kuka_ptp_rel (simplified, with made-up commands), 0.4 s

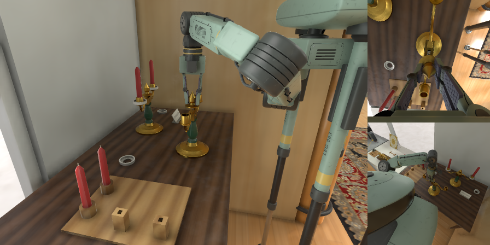R joints -65 109 59 129 -125 -101 -155, 529 -31 225, 0 0 -100, -99 12 0, 26. Torso joints 613. Base. Camera 567 716 440, -1 -92 -38, -100 1 0

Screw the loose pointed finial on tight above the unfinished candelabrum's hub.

PTP_REL {A1 1.20, A2 0.71, A3 0.27, A4 0.03, A5 -0.31, A6 0.72, A7 -1.19}
GRIP(17.3)
